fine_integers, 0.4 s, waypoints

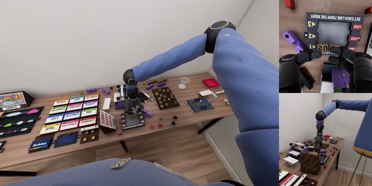R 524 128 72, 0 0 -100, -38 92 0, 17, tips 0 -21 159, 15 19 161, -15 19 161. Base. Camera 135 12 755, 66 12 -74, 18 -98 0
52404,12805,7224,-6130,30801,-53,1725,0,-2071,15886,1517,1905,16077,-1517,1903,16060,0,0,0

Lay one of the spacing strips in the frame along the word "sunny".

52426,12846,7794,-6127,30820,-64,1690,0,-2078,15877,1517,1919,16070,-1517,1916,16052,-1,-1,2
